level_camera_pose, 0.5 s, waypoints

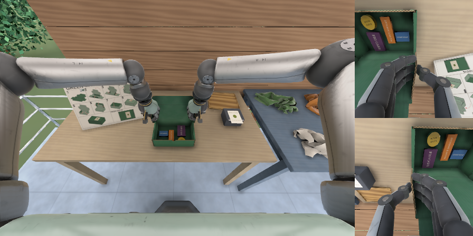R 98 490 449, -1 96 29, -100 2 -9, 0, tips 0 -9 145, 23 4 146, 0 5 145, -23 6 147. L -141 494 447, 1 96 28, -100 -2 8, 0, tips 0 10 144, 23 -4 145, 0 -5 146, -23 -6 146. Base. Head 0 49. Camera 1462, 0 75 66, 100 0 0
R524622362499596529400502491000t500500500i500500500m500500500r500500500 L465623362501596528400498508000t500500500i500500500m500500500r500500500 B500500500 E500500

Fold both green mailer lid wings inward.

R523633352501573568400497505000t500525486i500487494m500490495r500485492 L466635352497573568400502493000t500478487i500510495m500514493r500513494
